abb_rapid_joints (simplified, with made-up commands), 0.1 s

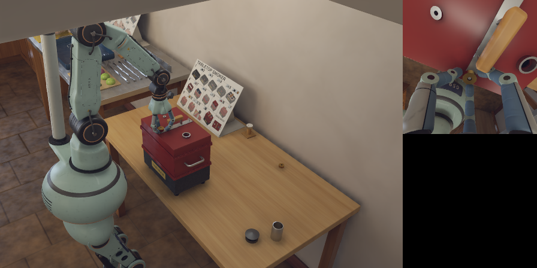R joints 4 -3 138 1 40 89, 294 -19 302, 1 1 -100, -7 -100 -1, 34, tips 0 -25 147, 21 13 147, -22 12 146. Torso joints 311. Base. Camera -435 -1283 1301, 49 65 -58, 81 -59 2
MoveAbsJ [3.9,-2.9,137.6,1.0,40.0,89.4], v10, fine, tool0;
g_MoveTo 33.8;
Set_thumb [0.0,-24.8,146.7];
Set_index [21.0,13.0,146.9];
Set_middle [-22.0,12.3,146.4];
Set_torso [311.3];
Set_base [0.0,0.0,0.0];

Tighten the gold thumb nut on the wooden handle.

MoveAbsJ [3.9,-2.7,137.8,1.0,39.5,89.4], v30, fine, tool0;
g_MoveTo 33.3;
Set_thumb [0.0,-25.4,147.0];
Set_index [21.0,12.0,146.9];
Set_middle [-20.9,12.2,146.4];
